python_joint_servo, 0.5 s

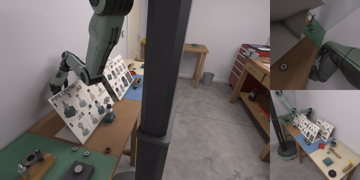R joints 29 27 72 36 -109 -118, 580 -152 127, 17 -1 -99, -9 100 -2, 17, tips 22 31 128, 23 82 130, 8 52 89, -13 48 80. Torso joints 838. Base. Camera -171 470 654, 28 -82 -49, -94 -34 3
arm.servo_j([0.506, 0.469, 1.252, 0.636, -1.910, -2.061])
arm.gripper.move(0.017)
arm.move_thumb(0.022, 0.031, 0.128)
arm.move_index(0.023, 0.082, 0.130)
arm.move_middle(0.008, 0.052, 0.089)
arm.move_ring(-0.013, 0.048, 0.080)
torso.move(0.838)
base.move(0.000, 0.000, 0.000)

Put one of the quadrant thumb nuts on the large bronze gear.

arm.servo_j([0.531, 0.620, 0.790, 0.436, -1.902, -2.522])
arm.gripper.move(0.019)
arm.move_thumb(0.022, 0.030, 0.128)
arm.move_index(0.023, 0.083, 0.131)
arm.move_ring(-0.014, 0.048, 0.080)
